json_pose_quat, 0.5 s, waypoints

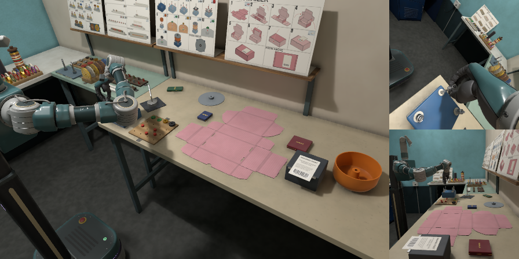R 475 -7 145, 0 -1 -100, -34 94 -1, 6, tips 15 36 124, 24 57 125, 6 58 125, -10 43 56, -22 42 51. Base. Camera -198 -1174 834, 60 53 -60, 60 -79 -9
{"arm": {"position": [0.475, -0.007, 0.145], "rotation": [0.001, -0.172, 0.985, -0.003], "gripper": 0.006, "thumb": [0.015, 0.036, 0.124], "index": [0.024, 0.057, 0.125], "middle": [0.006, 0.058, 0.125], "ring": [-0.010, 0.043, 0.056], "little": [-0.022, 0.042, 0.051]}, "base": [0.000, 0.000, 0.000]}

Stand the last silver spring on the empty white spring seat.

{"arm": {"position": [0.477, -0.008, 0.136], "rotation": [0.001, -0.171, 0.985, -0.002], "gripper": 0.000, "thumb": [0.014, 0.044, 0.121], "index": [0.023, 0.054, 0.124], "middle": [0.006, 0.054, 0.123], "ring": [-0.011, 0.042, 0.056]}}
